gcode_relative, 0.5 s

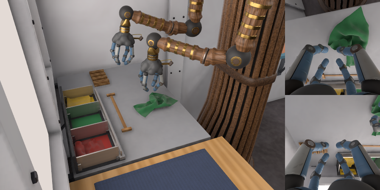R 521 -327 169, 17 1 -98, 69 71 13, 40, tips 0 -30 179, 30 0 179, 0 30 179, -30 -1 178. L 412 -129 71, 5 -7 -100, -60 80 -9, 45, tips 0 33 179, 33 0 179, 0 -32 179, -32 0 179. Base. Camera 867 998 794, -29 -79 -54, -94 35 -2

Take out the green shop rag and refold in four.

T1 G91 G1 X0.0 Y0.0 Z0.0 A0.0 B0.0 C0.0 S40.5
T2 G91 G1 X-32.2 Y30.7 Z-0.3 A1.8 B0.4 C-18.2 S45.8
